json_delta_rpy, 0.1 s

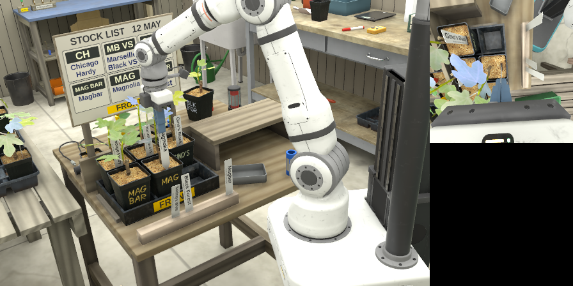R 432 -297 253, 0 0 -100, -45 89 0, 0. Base. Camera 353 945 822, -5 -89 -45, -99 9 -7

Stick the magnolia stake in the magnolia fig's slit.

{"arm": {"position": {"x": -0.3, "y": 0.3, "z": -5.7}, "rotation": {"roll": 0.0, "pitch": 0.0, "yaw": 0.2}}}
